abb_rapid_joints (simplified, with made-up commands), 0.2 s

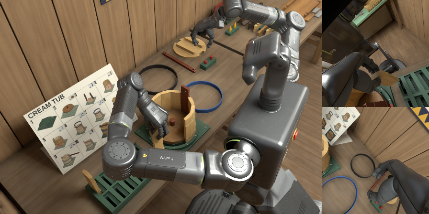R joints 105 81 -71 122 88 -83 33, 401 -331 302, 0 0 -100, 99 16 0, 40, tips 15 20 124, 24 74 126, 6 74 125, -10 40 66, -22 39 59. L joints 103 32 -94 97 134 -108 -113, 349 138 209, -5 1 -100, 100 -6 -5, 9, tips 15 -35 123, 23 -59 125, 6 -59 125, -10 -43 56, -22 -42 51. Torso joints 268. Base. Camera -66 707 1146, 38 -55 -74, -85 -53 -4
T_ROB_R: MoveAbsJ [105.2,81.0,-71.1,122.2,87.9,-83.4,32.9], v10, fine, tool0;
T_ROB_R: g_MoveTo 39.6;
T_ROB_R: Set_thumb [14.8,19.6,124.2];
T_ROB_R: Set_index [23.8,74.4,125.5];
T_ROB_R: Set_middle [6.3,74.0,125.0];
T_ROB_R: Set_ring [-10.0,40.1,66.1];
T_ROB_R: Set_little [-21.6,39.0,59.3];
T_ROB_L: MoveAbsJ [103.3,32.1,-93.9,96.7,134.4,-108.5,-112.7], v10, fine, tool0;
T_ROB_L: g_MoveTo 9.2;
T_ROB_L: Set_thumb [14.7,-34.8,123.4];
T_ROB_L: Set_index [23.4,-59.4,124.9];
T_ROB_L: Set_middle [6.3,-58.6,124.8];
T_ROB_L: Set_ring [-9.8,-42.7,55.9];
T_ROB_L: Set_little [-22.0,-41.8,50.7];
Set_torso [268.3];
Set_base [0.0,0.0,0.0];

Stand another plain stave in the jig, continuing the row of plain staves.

T_ROB_R: MoveAbsJ [105.1,81.0,-71.2,122.3,87.9,-83.3,32.9], v10, fine, tool0;
T_ROB_R: Set_thumb [14.8,19.0,124.2];
T_ROB_R: Set_ring [-10.1,40.0,66.2];
T_ROB_R: Set_little [-21.1,39.0,59.0];
T_ROB_L: MoveAbsJ [104.9,20.3,-95.8,95.3,133.6,-109.6,-121.0], v300, fine, tool0;
T_ROB_L: g_MoveTo 0.0;
T_ROB_L: Set_thumb [15.6,-51.5,117.6];
T_ROB_L: Set_index [22.3,-52.5,122.7];
T_ROB_L: Set_middle [5.8,-49.6,120.9];
T_ROB_L: Set_ring [-9.9,-42.9,55.8];
T_ROB_L: Set_little [-21.7,-41.8,50.6];
Set_torso [269.2];
Set_base [-0.2,-0.1,0.0];
